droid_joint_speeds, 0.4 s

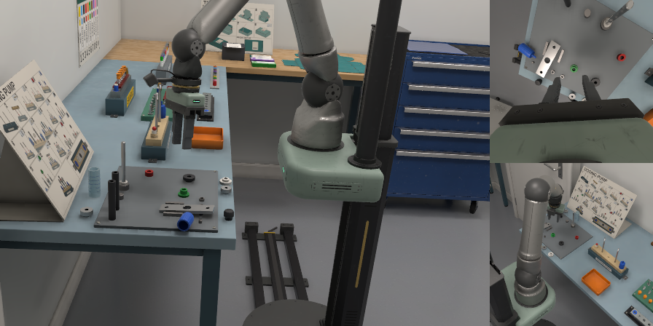R joints -23 17 12 116 2 42 3, 413 268 141, 3 12 -99, 50 -86 -9, 42. Torso joints 544. Base. Camera 348 1527 598, -7 -93 -37, -100 4 7

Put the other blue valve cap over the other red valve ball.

[-0.19, 0.29, 0.27, -0.25, -0.28, -0.07, -0.58, 0.60, 0.000, 0.000, 0.000, 0.000]
